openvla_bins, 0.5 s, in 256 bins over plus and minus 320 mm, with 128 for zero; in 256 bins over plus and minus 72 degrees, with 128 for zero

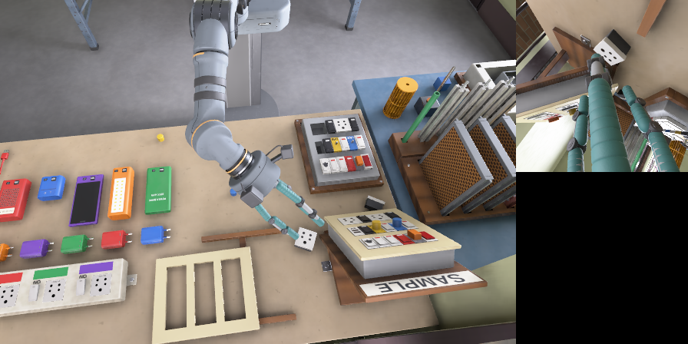R 111 113 732, 70 62 35, -53 14 83, 68. Base. Camera 773, 1 -49 -87

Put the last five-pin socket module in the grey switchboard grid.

127 130 128 129 128 129 136 128 128 128
